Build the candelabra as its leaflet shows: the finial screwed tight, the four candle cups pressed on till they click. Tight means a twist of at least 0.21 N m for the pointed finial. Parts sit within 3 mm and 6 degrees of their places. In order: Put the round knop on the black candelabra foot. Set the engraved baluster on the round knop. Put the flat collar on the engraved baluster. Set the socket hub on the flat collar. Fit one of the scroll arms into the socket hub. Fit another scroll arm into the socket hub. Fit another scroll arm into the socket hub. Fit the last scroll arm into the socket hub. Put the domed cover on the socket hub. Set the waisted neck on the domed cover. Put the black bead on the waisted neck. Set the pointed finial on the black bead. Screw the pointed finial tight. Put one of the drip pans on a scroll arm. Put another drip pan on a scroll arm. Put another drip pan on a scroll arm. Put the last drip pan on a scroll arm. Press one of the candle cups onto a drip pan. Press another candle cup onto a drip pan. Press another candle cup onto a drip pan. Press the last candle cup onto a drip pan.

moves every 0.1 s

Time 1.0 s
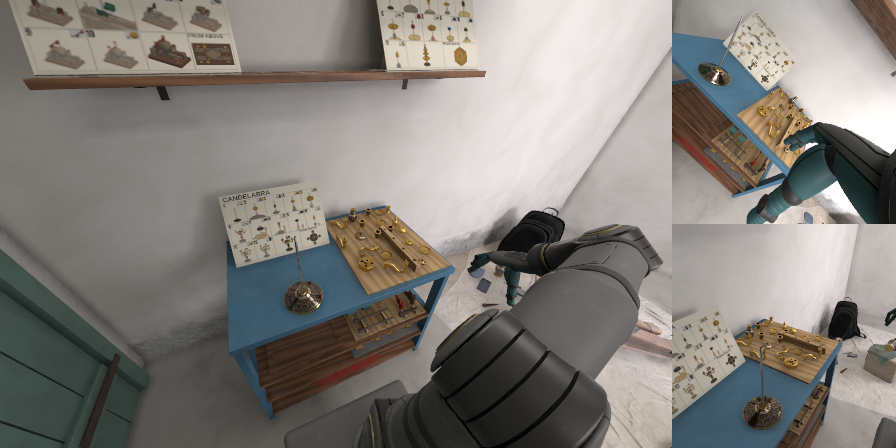C536 R588605336500600500464500593080t513490603i518589604m503590605e535554271

R500500501
Rm500499500
Ri498500500m500484499
Ri496500500m500463488
Ri496500500m501452468
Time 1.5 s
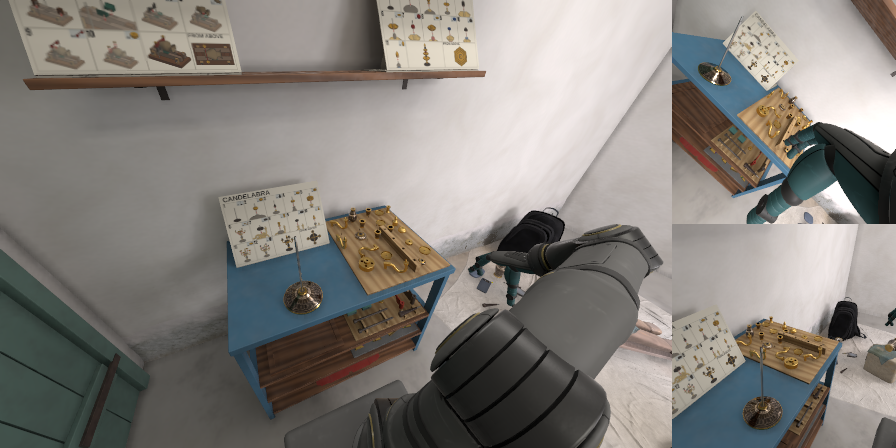C536 R588605336500600500464500593074t513490603i515589604m503564600e535554271

Ri497500500m502462463
Rm502482471
hold
Rm500498494
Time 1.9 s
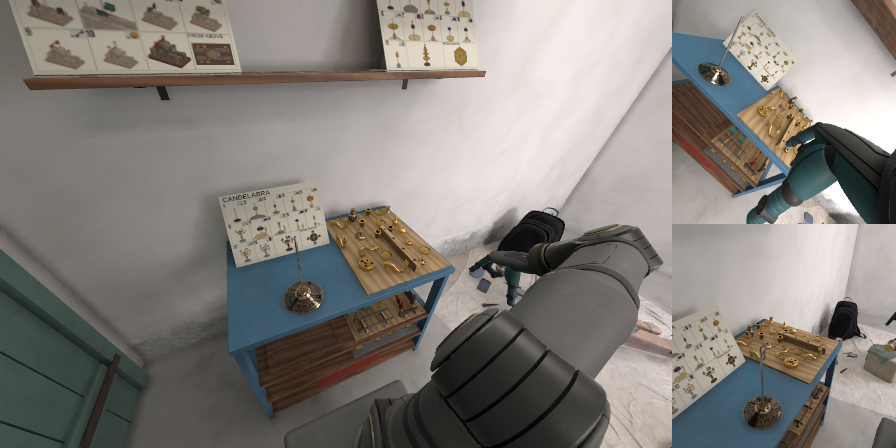C536 R588605336500600500464500593060t513490603i513589604m505537566e535554271

Rm500500496
B502497500
B507491500
B514481501
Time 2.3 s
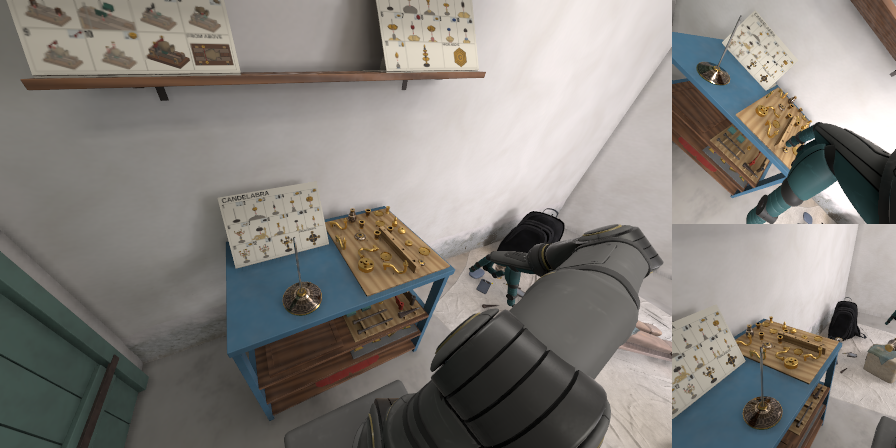C535 R589604338500600500464500593061t513489603i513589604m505537563e535554272

B521471502
B527461502
B532454502
B537448502
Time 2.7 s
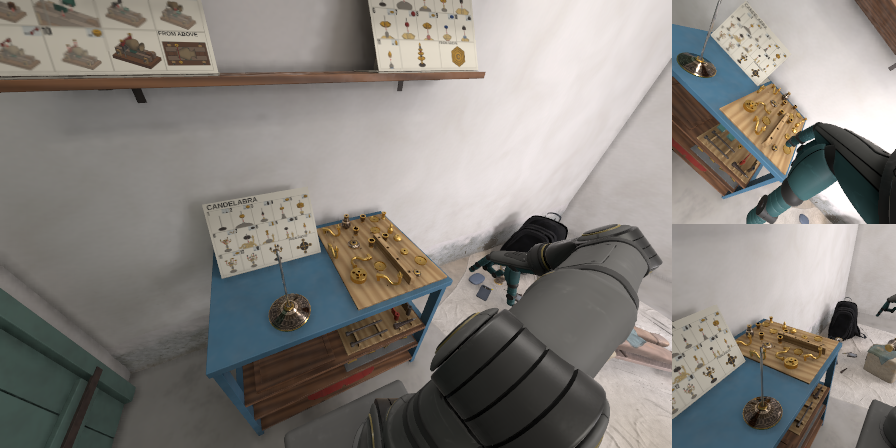C536 R590602335500600500464500593061t513489603i513589604m505537563e534551268

B540445502
B542442503
B542442503
B541443503
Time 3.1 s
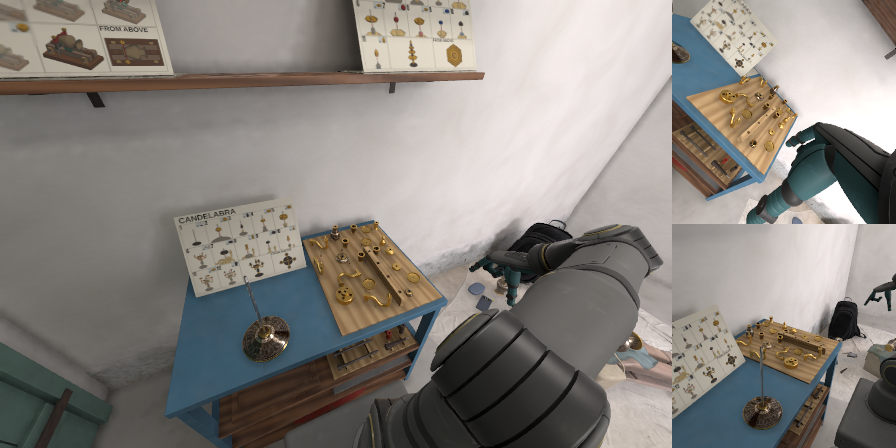C536 R592602332500600500464500593061t513489603i513589604m505537563e536551264

B538446502
B534451502
B529458502
B524467502
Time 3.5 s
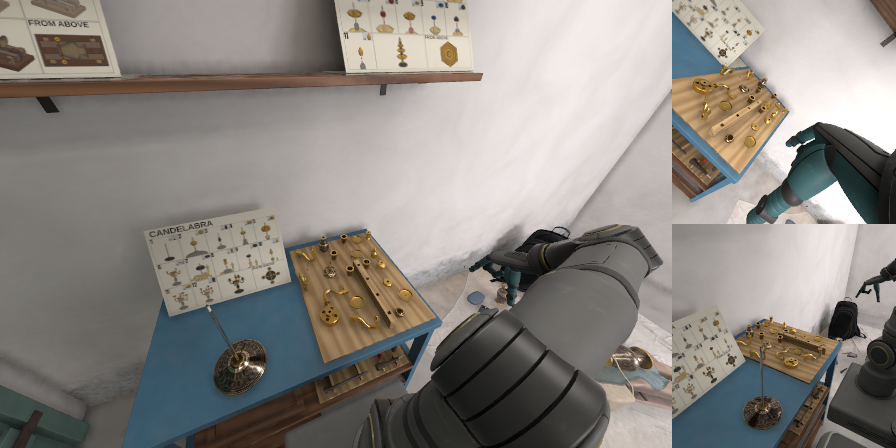C536 R590602333500600500464500593061t513489603i513589604m505537563e534551267

B518476501
B510486500
hold
hold
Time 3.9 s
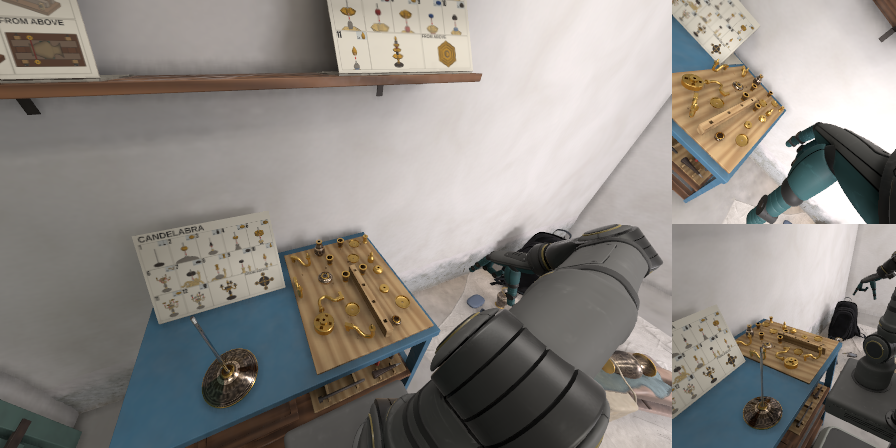C536 R588603333500600500463500593061t513489603i513589604m505537563e534553268

hold
hold
hold
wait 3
Re497500505
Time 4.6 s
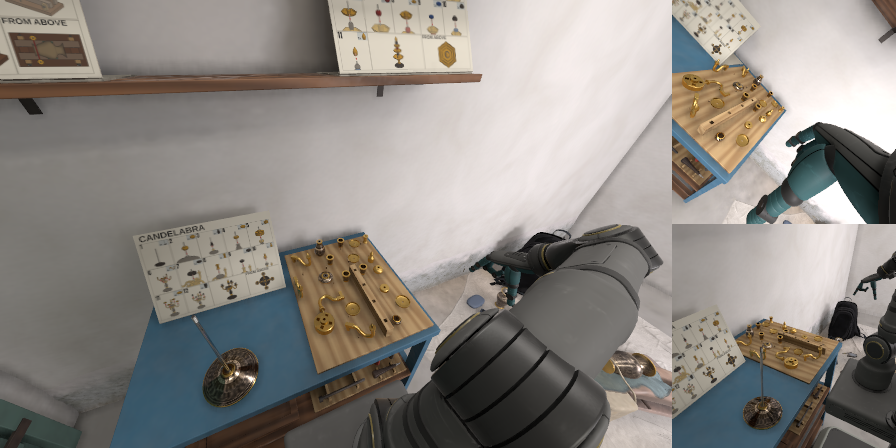C536 R588603333500600500463500593061t513489603i513589604m505537563e534553268

hold
Re495499509
hold
hold
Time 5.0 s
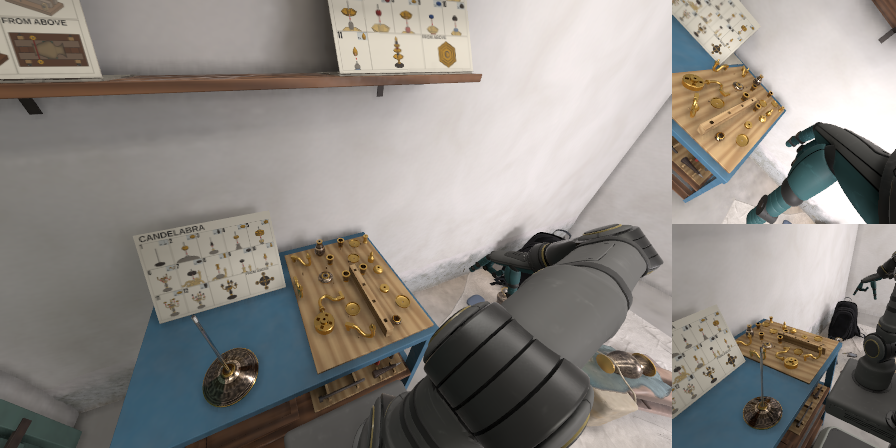C536 R588603333500600500464500593061t513489603i513589604m505537563e533552270

Re497500506
hold
hold
hold
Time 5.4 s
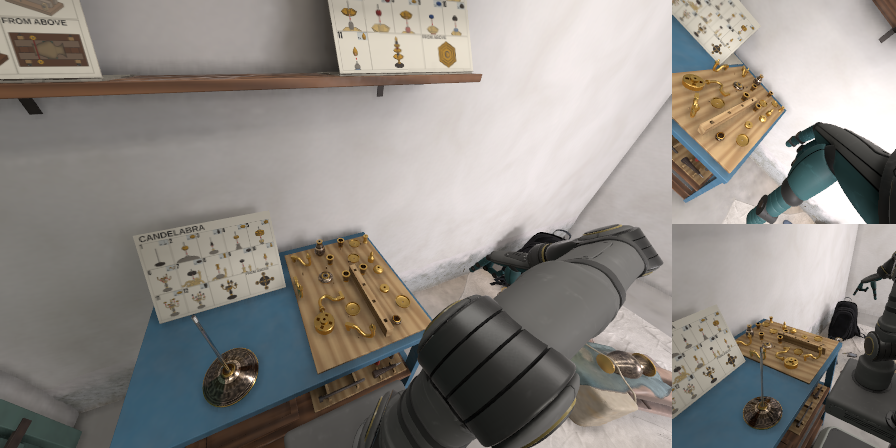C536 R588603333500600500463500593061t513489603i513589604m505537563e532552271

R479503509500508500500t500503501i500497501e480499492
R457506516500516500500t500509501i499492501e463500480
R437509518500523500500t500511501i499489501
R426511516499526500500t500512500i500488500
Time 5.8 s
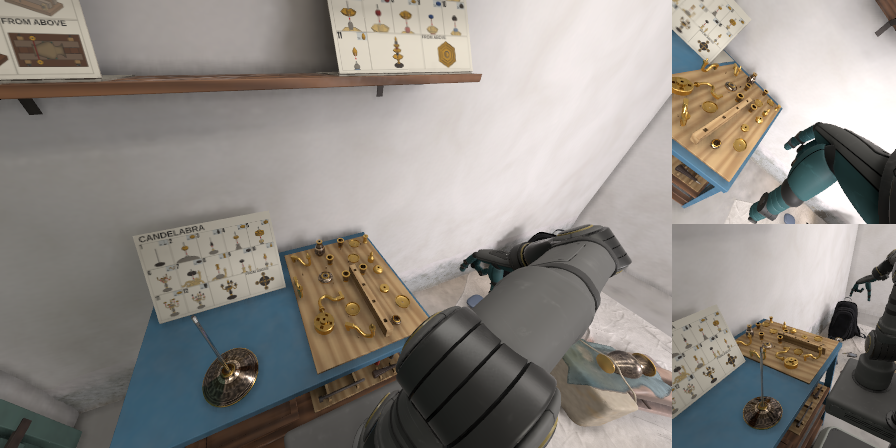C536 R579604336500600500475499597049t513497605i513581605m505537563e524552267

R423511510499526500500t500503501i500497501
R423510506500526500500t500515500i501485500m500500498
R424509502500526500500t500504500i500497500m500500499e433531465
R428510500500526500500t501513499i501488499m500500499e430538474
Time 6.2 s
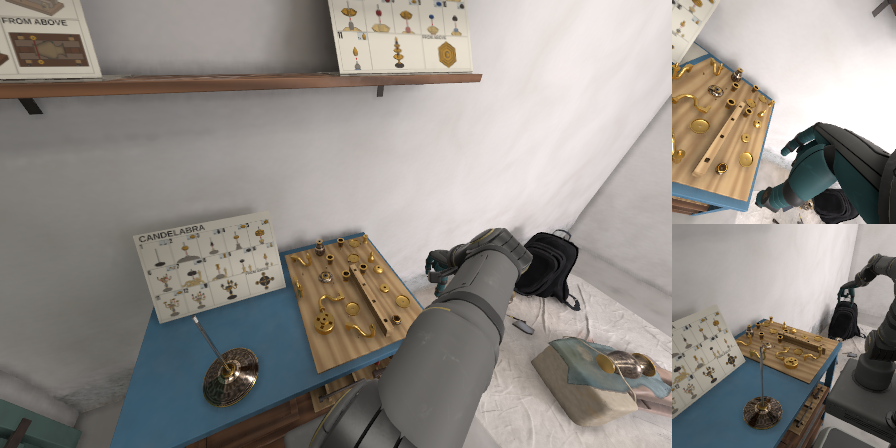C536 R555607339500600500502500600031t513509605i513568606m505537561e506558254

R436510498500523500500t500496499i500504499m500500501e439540479
R447509498500520500500t500497500e454537481
R465506498500513501500e473526486
R481503499e487514492
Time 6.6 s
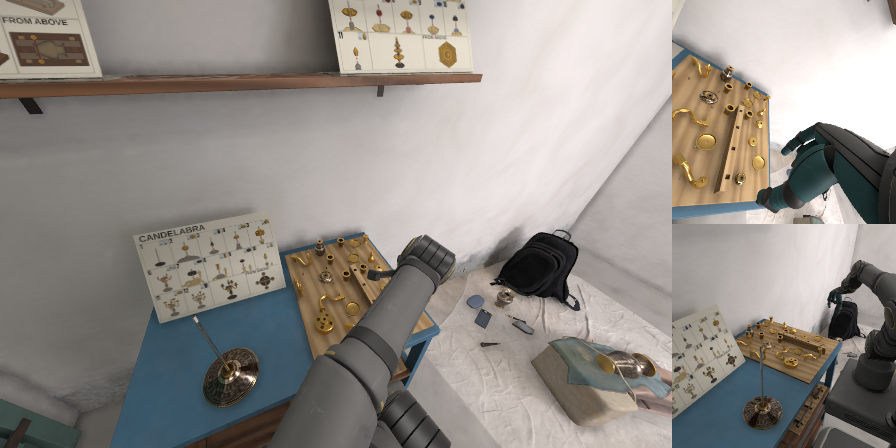C536 R537610338501600500525499597035t513507605i513572605m505537562e490570247

hold
hold
hold
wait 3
R501500502
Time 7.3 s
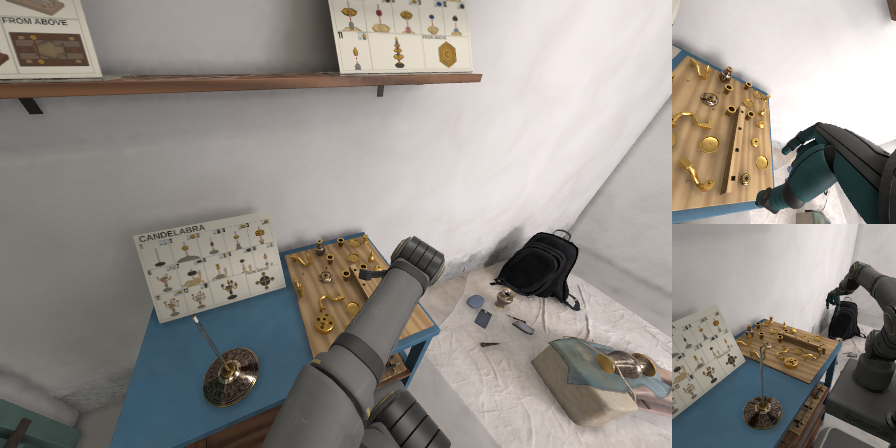C536 R535610337500600500527500596036t513506605i513572605m505537562e488571246

hold
hold
hold
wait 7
R505512519501495502500
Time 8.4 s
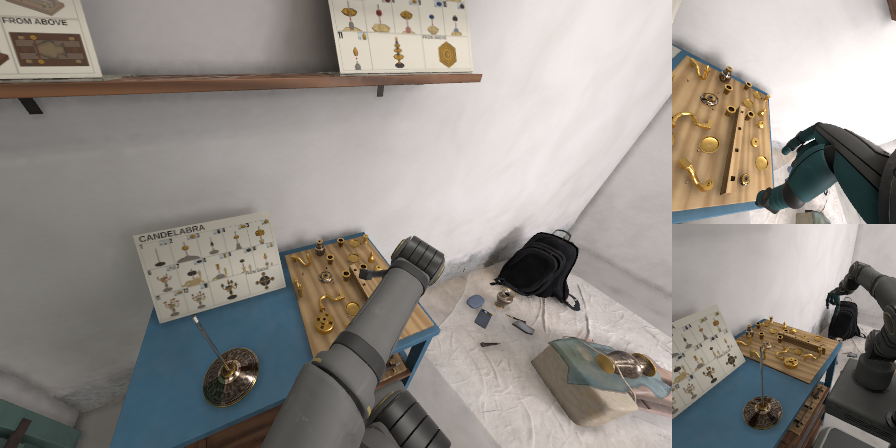C536 R536610338500600500527500596036t513506605i513572605m505537562e489571247

R509526537503491505500
R512538554504486508500
R514543560504485510500
R514545562503484511500
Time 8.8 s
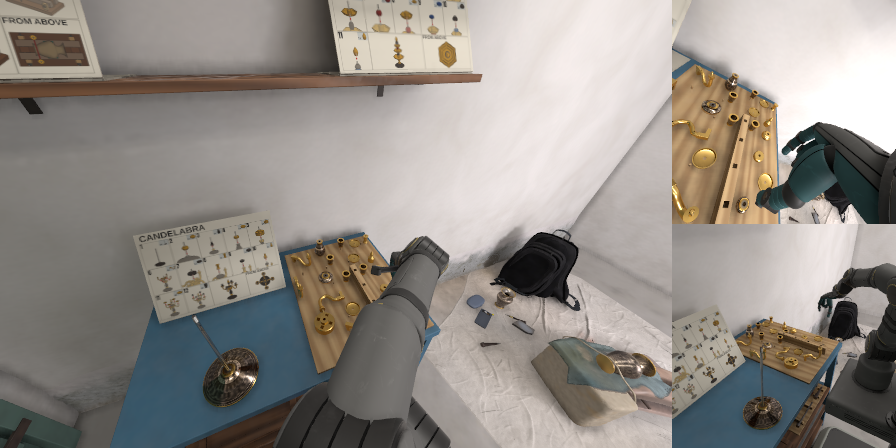C536 R538620353492600503513499599036t513506605i513572605m505537562e503559256

R514545562503484511500
R514546563502484511500
R514546563502484511500
R514546564501484511500
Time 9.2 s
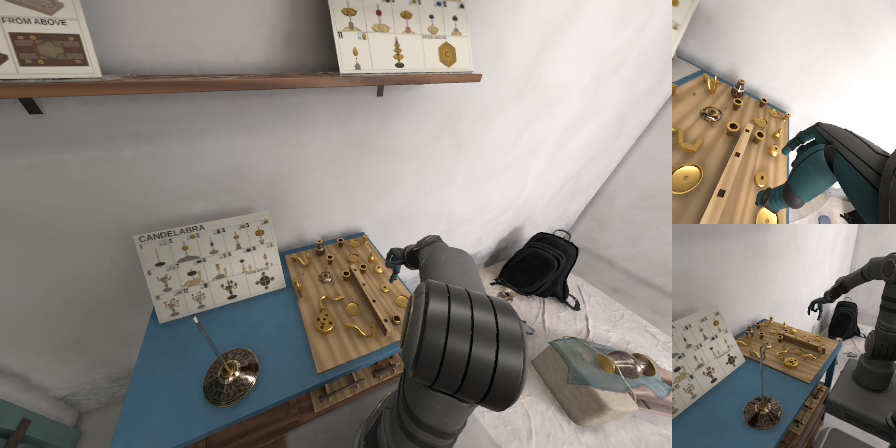C536 R542634371479598501496498600036t513506605i513572605m505537562e528553277

R514546564500484511500
R514545564499484511500e569544571
R513546563498484511500
R514545562498485510500
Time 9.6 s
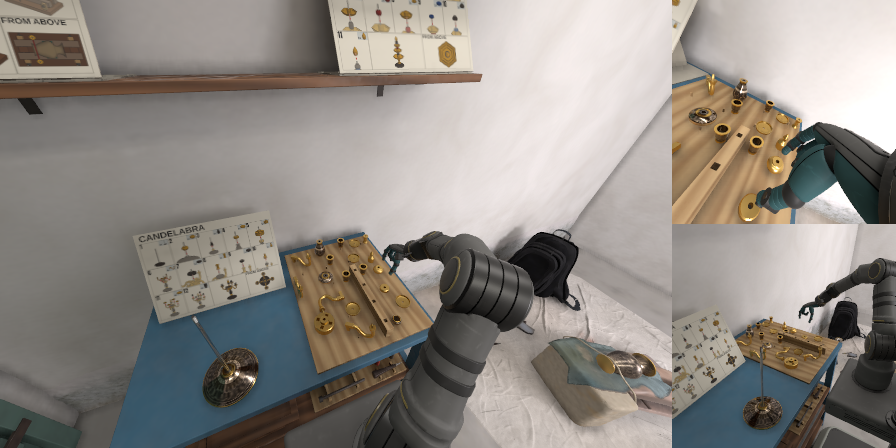C536 R545647390468595494479499598036t513506605i513572605m505537562e550563299

R513544560497485509500
R512540554497487508500
R509535545497489507500
R506524529498493504500
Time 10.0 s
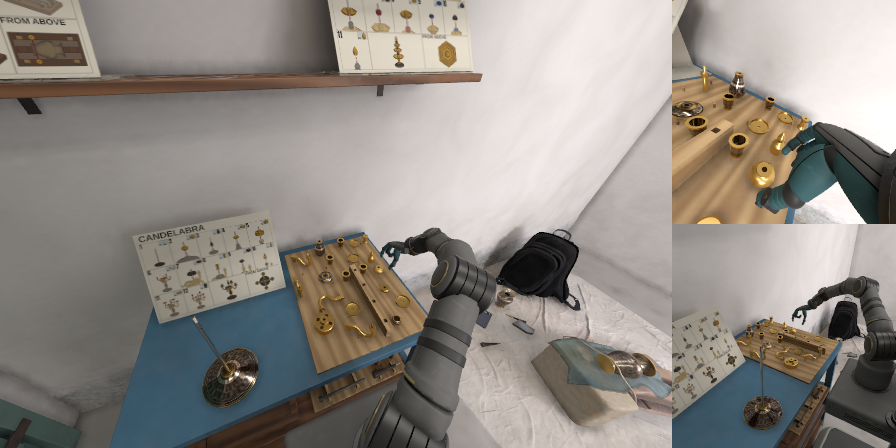C536 R548658406461591486466500594036t513506605i513572605m505537562e558585318

R503514516499496502500
hold
hold
hold
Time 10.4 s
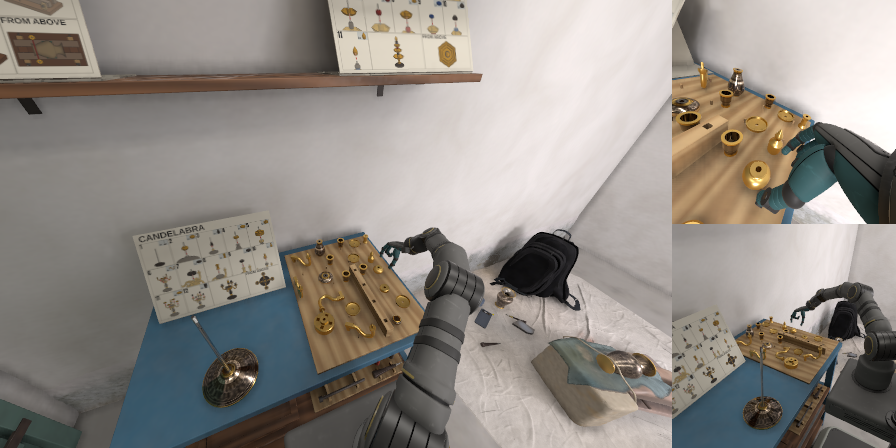C536 R549661409461591485464500593036t513506605i513572605m505537562e559593322

hold
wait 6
R491509499
R484518498
R481525498
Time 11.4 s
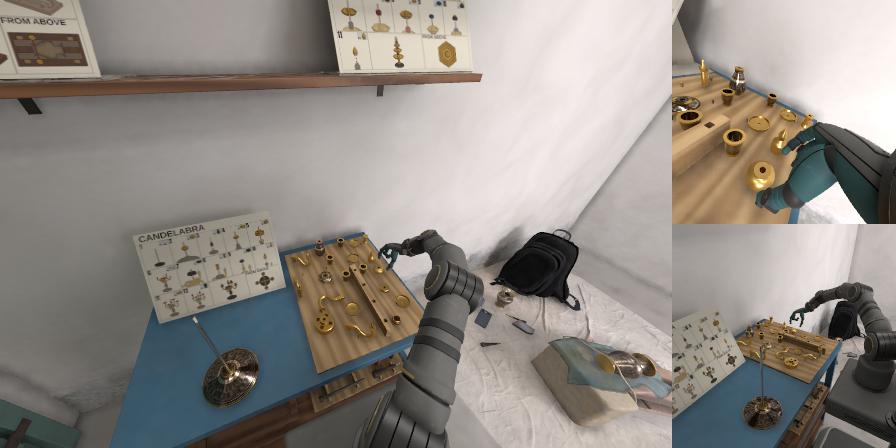C536 R546664408461591485464500593036t513506605i513572605m505537562e558593322

R484526498
R490523499
R495518499
R498512500
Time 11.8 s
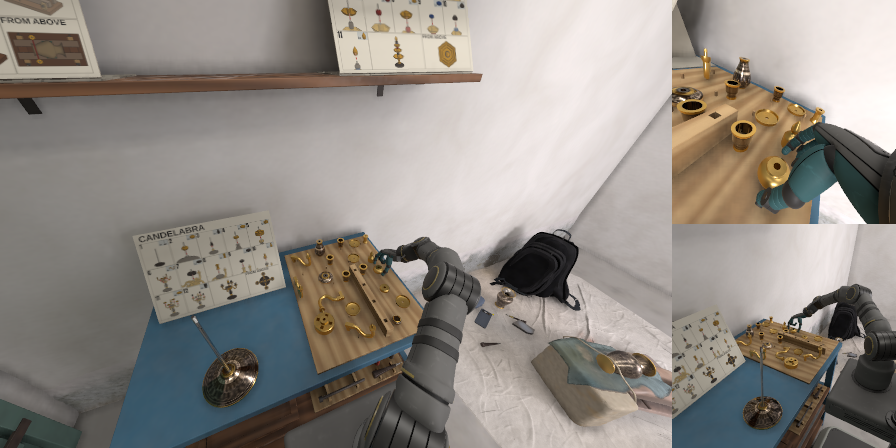C536 R543671408461591485464500593036t513506605i513572605m505537562e558595323

hold
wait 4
R499500500
R499500499
hold
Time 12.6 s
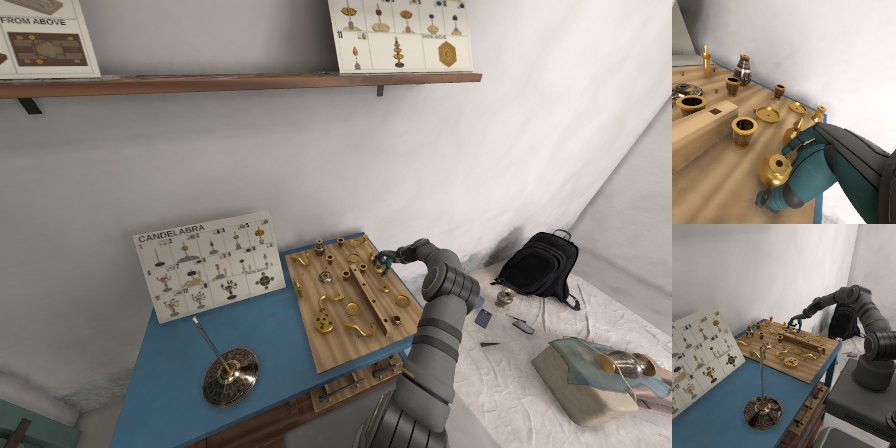C536 R543672408461591485464500593036t513506605i513572605m505537562e558596323

hold
hold
R500499500t500501500i500496501
Rt500504500i500494501
hold
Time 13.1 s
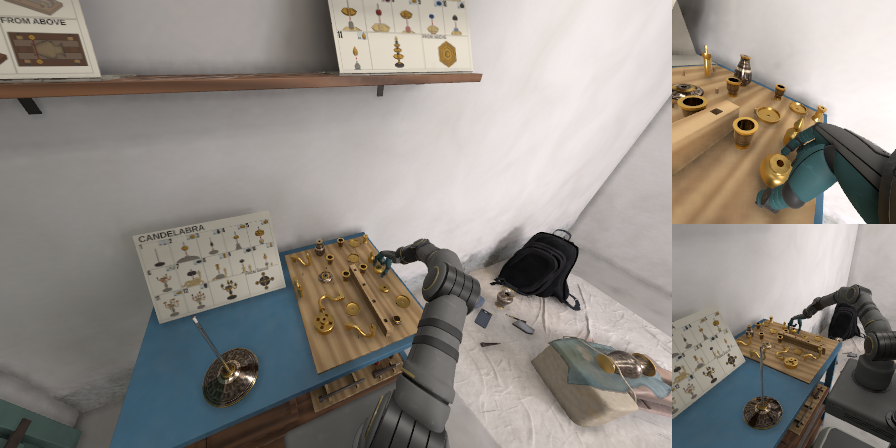C536 R543672408461591485464500593033t513507605i513570606m505537562e558595323

Ri500496500
Rt500503500i500495500
Rt500503500i500495500
Rt500503500i500494500
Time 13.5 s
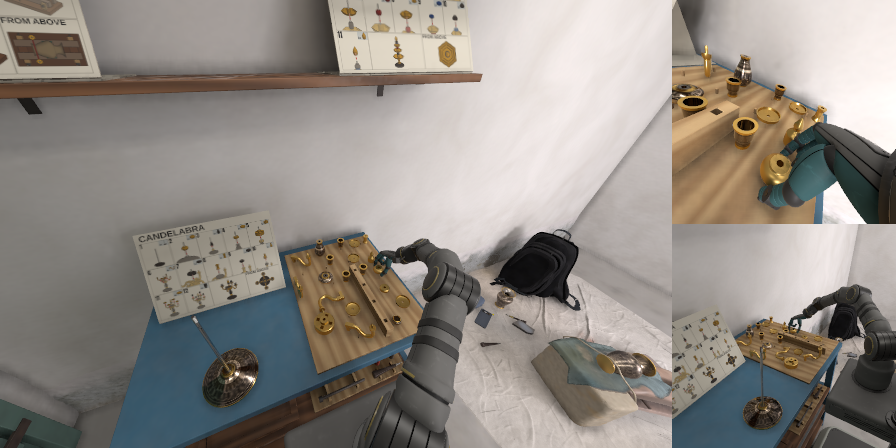C536 R543672408461591485464500593027t513511605i513564606m505537562e558595323

Rt500504500i500499500
Rt500504500
Rt500504499i500493498
Rt500511498i501486497m500500498
Rt500513497i501483496m500500497
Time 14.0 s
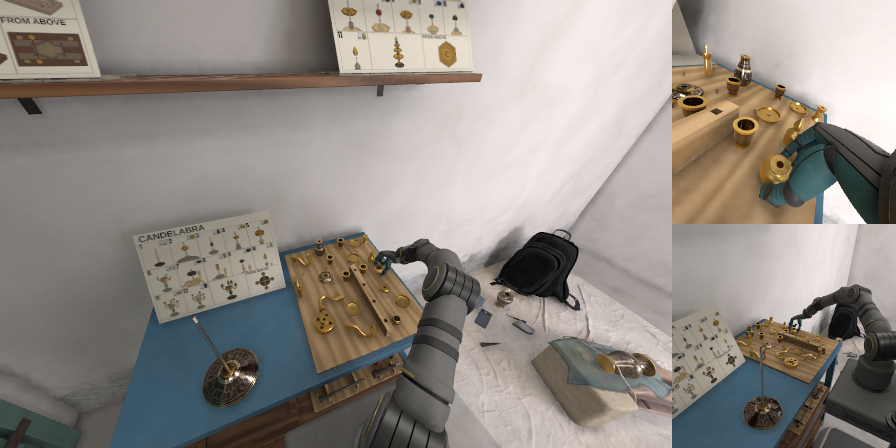C536 R543672408461591485464500593023t513513604i513561605m505537561e558595323

R498496499t501514498i502485497
R492480494500498500500t501515498i502485497m500500497
R483463487500495500500m500500497
R470455477500492500500
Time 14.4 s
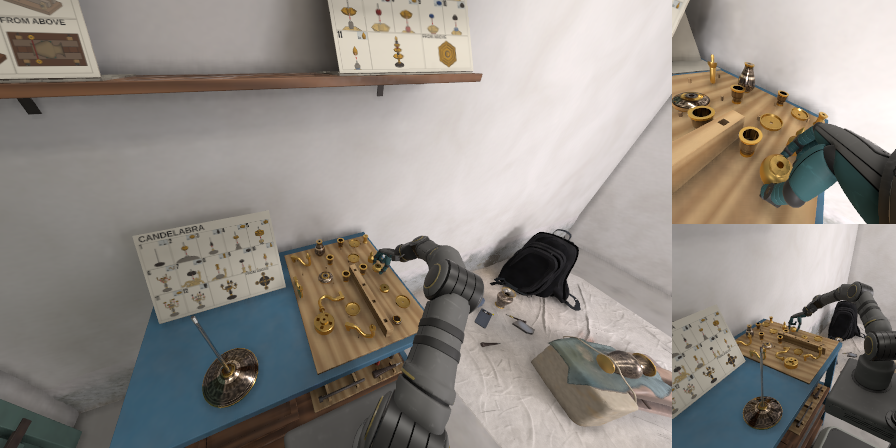C536 R540666406461591484461500592023t512513604i513560605m505537558e558592322

R458456468500489500500t502517497i502484496m500500497
R450462461499487500500t502519496i502482495
R446465458499486500500t502520496i502480494m500500498
R445467457499485500500m500500498
